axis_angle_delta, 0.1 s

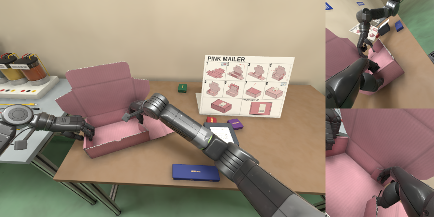R 533 125 50, 10 17 -98, 82 55 18, 47, tips 15 16 124, 24 78 125, 6 76 125, -10 40 66, -21 39 59. L 422 321 50, 8 -19 -98, -31 93 -20, 3, tips 16 -44 123, 25 -62 125, 5 -62 124, -10 -44 57, -22 -41 51. Base. Head 0 42. Camera 87 1 544, 72 0 -69, 0 -100 0

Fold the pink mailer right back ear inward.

right position: 0.0 0.2 0.7; rotation: 0.45 -0.89 0.03 0.1; gripper: 4.7; thumb: 0.0 0.0 0.0; index: -0.1 0.0 0.0; middle: 0.0 0.1 0.0; ring: 0.0 0.0 0.0; little: 0.0 0.0 -0.1
left position: -0.2 0.0 -1.3; rotation: 0.20 0.98 0.01 1.3; gripper: 0.0; thumb: 0.5 -3.2 -1.9; index: -0.4 1.9 -0.8; middle: 0.0 1.6 -0.8; ring: 0.0 0.0 -0.1; little: 0.0 0.0 0.0
base: 0.0 0.0 0.0
